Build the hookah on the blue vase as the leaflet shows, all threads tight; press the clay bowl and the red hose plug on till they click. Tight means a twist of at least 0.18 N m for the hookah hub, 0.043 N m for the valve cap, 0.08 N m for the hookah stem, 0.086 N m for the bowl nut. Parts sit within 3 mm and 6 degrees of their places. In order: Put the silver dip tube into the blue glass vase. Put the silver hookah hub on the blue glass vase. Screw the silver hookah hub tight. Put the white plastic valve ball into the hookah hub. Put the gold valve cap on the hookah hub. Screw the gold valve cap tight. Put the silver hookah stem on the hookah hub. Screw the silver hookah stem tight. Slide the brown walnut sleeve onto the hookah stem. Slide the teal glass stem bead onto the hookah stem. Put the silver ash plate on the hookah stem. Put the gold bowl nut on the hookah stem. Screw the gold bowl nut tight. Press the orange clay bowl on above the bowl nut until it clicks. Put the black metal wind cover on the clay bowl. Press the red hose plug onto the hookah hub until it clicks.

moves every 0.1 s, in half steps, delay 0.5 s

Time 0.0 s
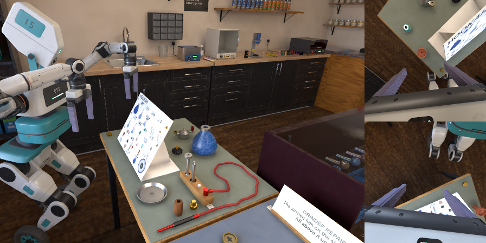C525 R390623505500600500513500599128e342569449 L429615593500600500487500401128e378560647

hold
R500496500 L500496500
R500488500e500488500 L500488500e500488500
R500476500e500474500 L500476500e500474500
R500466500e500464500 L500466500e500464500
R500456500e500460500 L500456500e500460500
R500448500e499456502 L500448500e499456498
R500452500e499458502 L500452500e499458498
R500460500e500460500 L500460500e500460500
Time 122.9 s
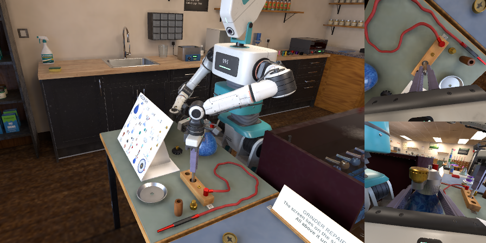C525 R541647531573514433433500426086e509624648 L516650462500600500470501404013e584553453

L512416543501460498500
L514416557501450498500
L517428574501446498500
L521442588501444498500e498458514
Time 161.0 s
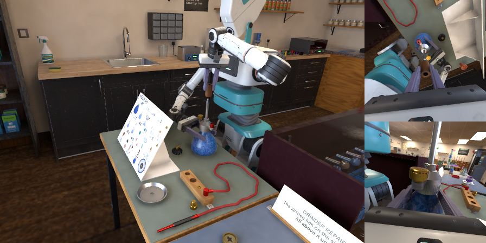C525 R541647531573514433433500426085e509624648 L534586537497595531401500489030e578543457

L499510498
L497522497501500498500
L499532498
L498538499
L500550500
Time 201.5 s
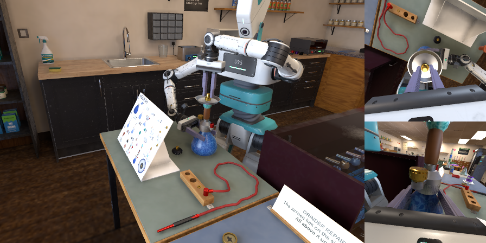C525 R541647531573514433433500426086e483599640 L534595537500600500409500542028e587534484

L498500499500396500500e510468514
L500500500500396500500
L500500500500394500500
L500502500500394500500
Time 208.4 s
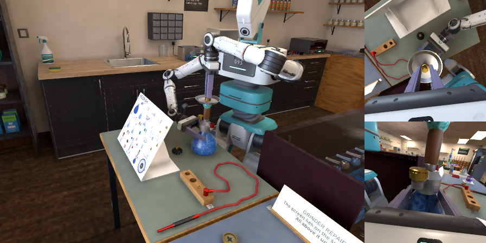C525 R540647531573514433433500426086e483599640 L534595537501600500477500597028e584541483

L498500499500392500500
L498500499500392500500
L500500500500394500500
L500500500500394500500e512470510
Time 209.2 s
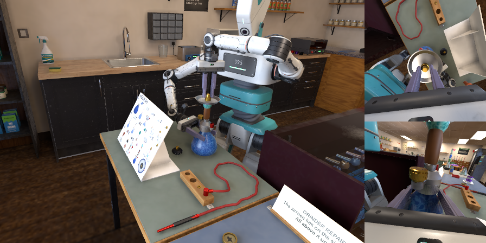C525 R540647531573514433433500426086e483599640 L534595537501600500404500470028e588530485

L500500500500394500500e511462520
L500500500498394499500
L498500499498392499500
L498500499500392500500
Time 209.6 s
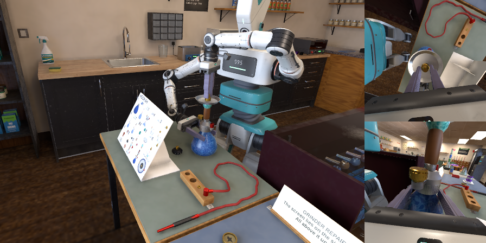C525 R540647531573514433433500426086e483599640 L534595537501600500456501410028e590523487

L500500500499394502500
L500500500500394500500
L500500500500394500500e510464536
L498500499498394499500
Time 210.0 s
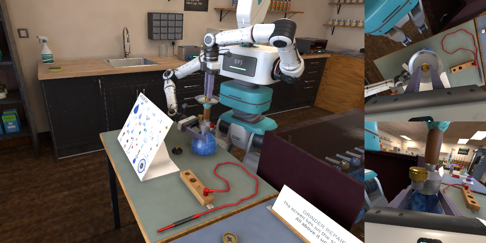C525 R540647531573514433433500426086e483599640 L534595537501600500535500406028e592516492

L500500500498394499500
L499500498500400500500
L501500498500438500500
L500500500500478500500
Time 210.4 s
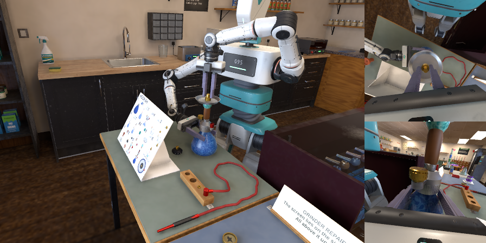C525 R540647531573514433433500426086e483599640 L534595537500600500592500462028e595509497

hold
L500500500500502500472
hold
hold
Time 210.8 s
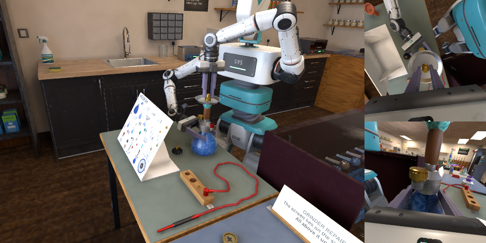C525 R540647531573514433433500426086e483599640 L534595537500600500594500535028e597502505

hold
L498502499500508500500
L498502499500546500500
L498502499500586500500
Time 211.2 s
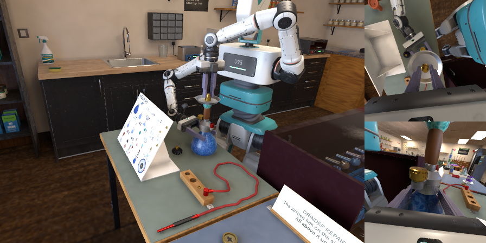C525 R540647531573514433433500426086e483599640 L534595537500600500592500538026e597501506

L498502499502604499500
L498502499502606499500
L498502499502606501500
L498502499502608501500
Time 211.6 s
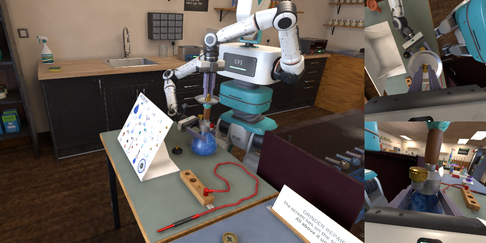C525 R540647531573514433433500426086e483599640 L534595537500600499595500532017e597501506

L498502499502608501500e491532474
L498502499502606501500
L496502501500606500500
L496502501502606501500
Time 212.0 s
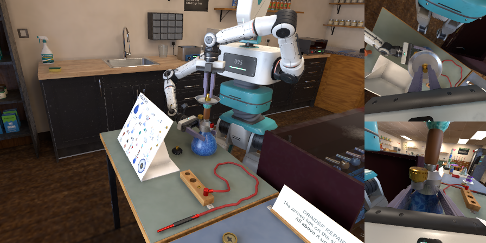C525 R540647531573514433433500426086e483599640 L534595537500600500590499456017e595508498

L498502501502608499500
L498502501502608501500
L498502501502606501500e491528487
L498502501502606501500
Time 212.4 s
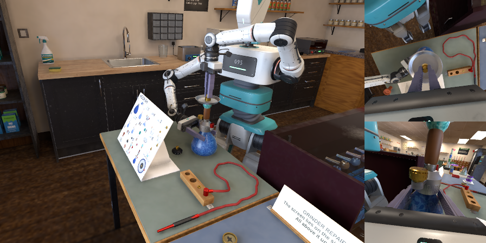C525 R540647531573514433433500426086e483599640 L534595537500600500530500404017e593515492

L497502503502608499500
L497502503502608499500
L497502503502608499500
L499502502502608499500e492524493
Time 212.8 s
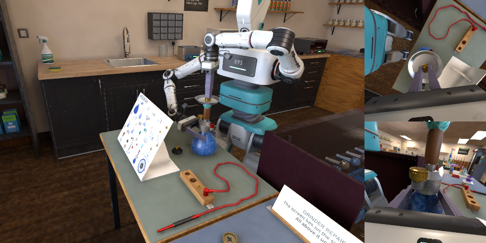C525 R540647531573514433432500426086e483599640 L534595536500600500450500413017e591523487

L499502504502608499500
L499502504502606499500
L499502504502606499500
L499502502501608498500
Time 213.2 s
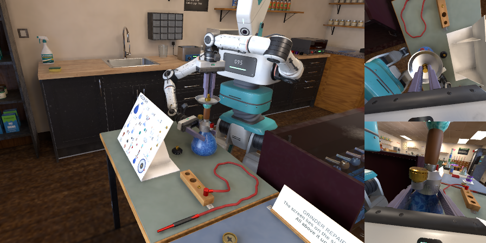C525 R540647531573514433432500426086e483599640 L534595536500600500403500477017e588529485

L499502502501608498500e492520498
L499502502501608498500
L499502502501608498500
L499502502501608498500
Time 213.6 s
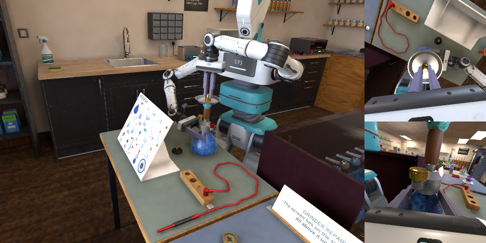C525 R540647531573514433432500426086e483599640 L534595536500600500416500555017e587535484

L499502502500608500500
L500502500500600500500
L500502500501562498500e498508499
hold
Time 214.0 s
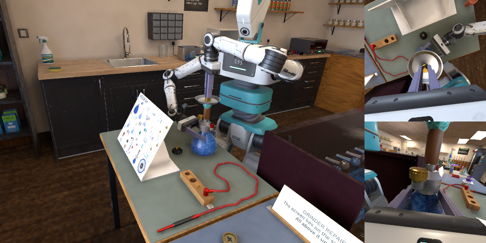C525 R540647531573514433432500426086e483599640 L534595537500600500483500599017e585540483

hold
hold
L500502500500500500511
hold
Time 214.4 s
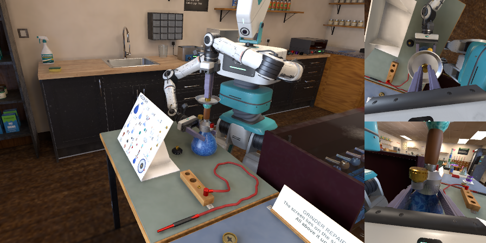C525 R540647531573514433432500426086e483599640 L534595537500600500555500584017e583545483

hold
hold
hold
hold
L498500499500476500500
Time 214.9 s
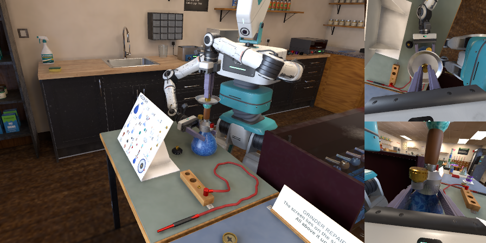C525 R540647531573514433432500426086e483599640 L534595537500600500558500582017e583545483

L498500499500434500500
L498500499500408500500
L498500499500400500500e508478500
L500500500500396500500
L500500500500396500500
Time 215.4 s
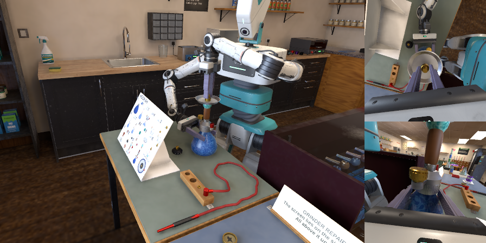C525 R540647531573514433432500426086e483599640 L534596537500600500558500582028e583545483

L500500500500398500500
L498500499500398500500
L500500500500398500500e510474503
L498500499500398500500
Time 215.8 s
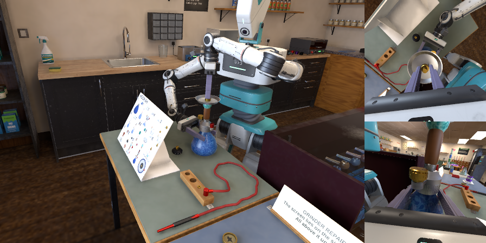C525 R540647531573514433432500426086e483599640 L534596537501600500500500600028e584542483

L500500500500398500500
L500500500500396500500
L501500498500396500500e511472505
L499500498500398500500
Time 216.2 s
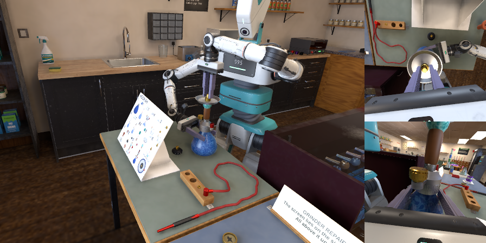C525 R540647531573514433432500426086e483599640 L534596537501600500430501571028e585538483

L498500499500422500500
L498500499500462500500
hold
hold
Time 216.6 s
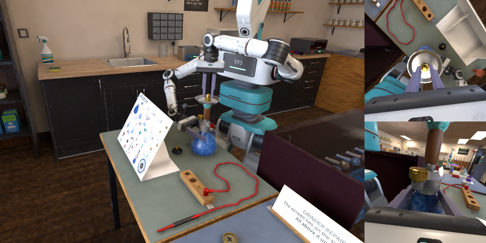C525 R540647531573514433432500426086e483599640 L534595537501600500400501500028e587532485

L500502500500502500472
hold
L500500500500500500500
hold
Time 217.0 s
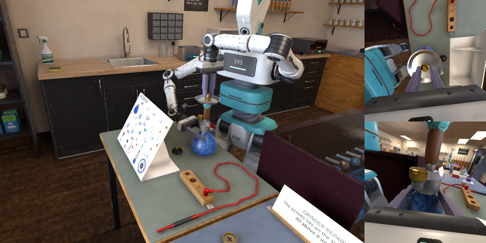C525 R540647531573514433432500426085e483599640 L534595537501600500415501447028e588528486

hold
hold
L498500499500522500500
L498500499500562500500
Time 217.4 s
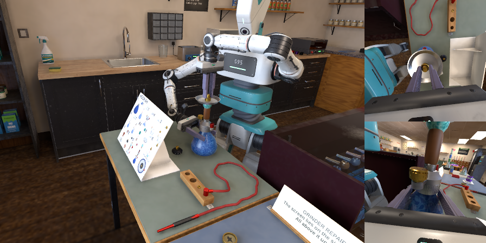C525 R540647531573514433433500426085e483599640 L534596537501600500415501448018e588528486

L498500499502588501500
L498500499502594501500e495520494
L498500499502596501500
L498500499500596500500
L496500499500596500500
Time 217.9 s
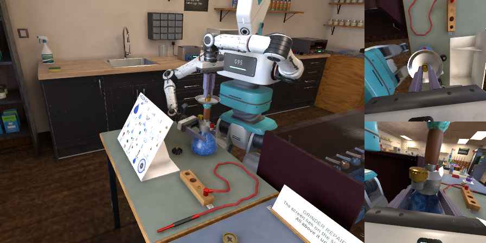C525 R540647531573514433433500426085e483599640 L534596537501600500412501453017e588528486

L496500499502596501500
L496500499502598501500
L498500499502598501500e494516498
L496500501500596500500
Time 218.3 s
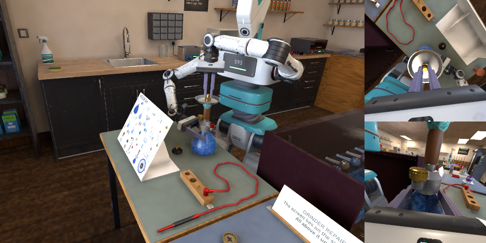C525 R540647531573514433432500426085e483599640 L534596537501600500402501521017e587533484

L496500501502596501500
L496500501502592501500
L498500501502586501500
L498500501500574500500
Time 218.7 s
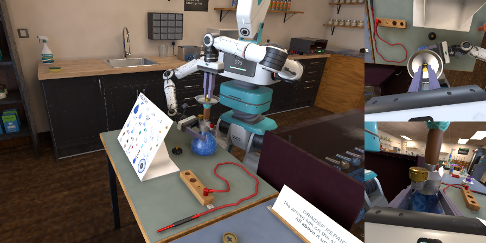C525 R540647531573514433432500426085e483599640 L534596537501600500442500581017e585539483

L499500502500562500500
L500500500500542500500
L500500500500520500500
hold
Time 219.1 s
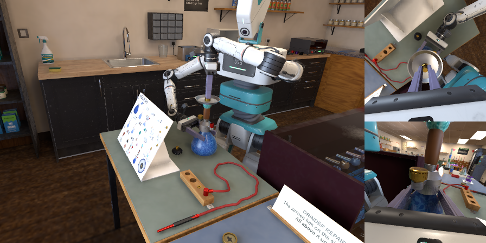C525 R540647531573514433432500426085e483599640 L534596536501600500509500600017e584543483

hold
R498506501502500501540 L500500500500502500511
R498506501502500501540
R498506501502500501540
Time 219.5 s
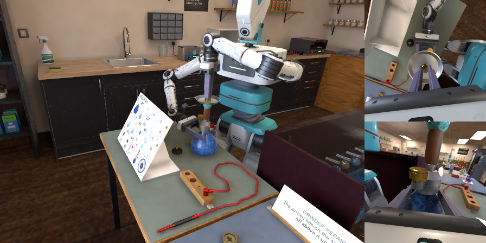C525 R540647531573514433432500426085e483599640 L534596537501600500551500586017e583545483

R498506501500500500540
R498506501500500500540
R500500500500500500522
hold
hold
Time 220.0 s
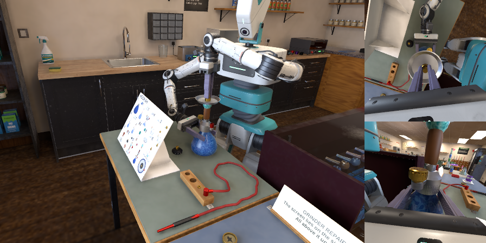C525 R540647531573515433432500426085e483599640 L534596537501600500553500585020e583545483

R499500502 L500498500
R489498509 L501486498
R475496520 L501472490500496500500e512480495
R458494535 L502466465500488500500
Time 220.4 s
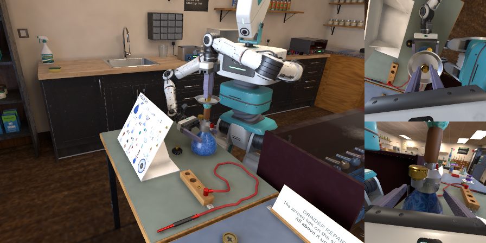C525 R540648531573515433432500427125e483599641 L534596537501600500553500584028e583545483

R446490548 L505468437500482500500e543472475
R436484560499496504500 L507472414500474500500e557470469
R430480566497492510460 L509480400500468500500e561484466
R427480574495486517460 L510500399500464500500
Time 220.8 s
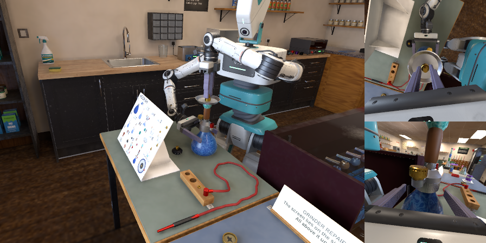C525 R539647532573515433432501427128e483599641 L534594536501600500554500584028e583545483

R430480577494480525460 L509522400500462500500
R432484580499476531500 L508550412500460500500
R431486581503474532500 L505574428498458499500
R431490583507476531469e497454522 L504590445498460499500
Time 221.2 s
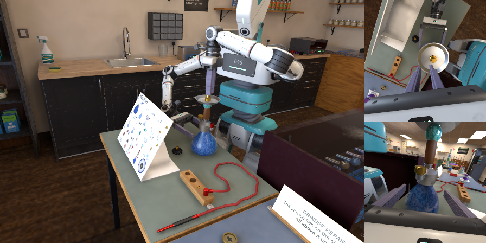C525 R528645542573516433433499426128e482593650 L535587524501600500542500591028e591539479

R430492585510480530500e499456523 L504594459498464499500
R431494588515482527500 L504588472498470501500
R431496588518484529500 L501574482499476502500
R428498587522486530500 L501552490500482500500
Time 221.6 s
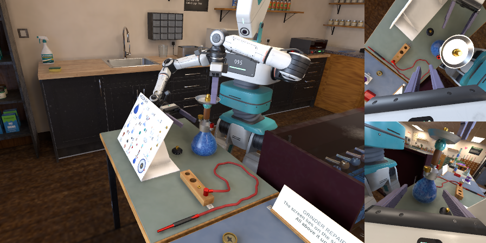C525 R512641559577528443444486418109e481583658 L537592503500600501514499599028e603543471

R424502585529490530500 L500534494500488500500
R417508579536496534500 L499516498e500500500
R409516571541502538500
R399524551543510544500
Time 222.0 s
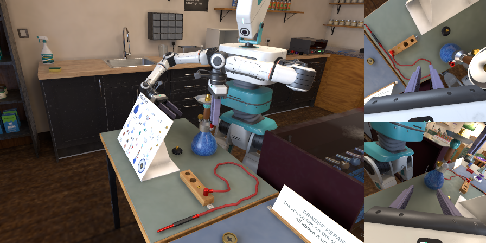C525 R496639578576549458461482410078e482573664 L538612493501600500486500599028e608552468

R390532525541518552500 L500500500
R387530493533522556500e482488469
R390524471525522556500
R403518462516520551500
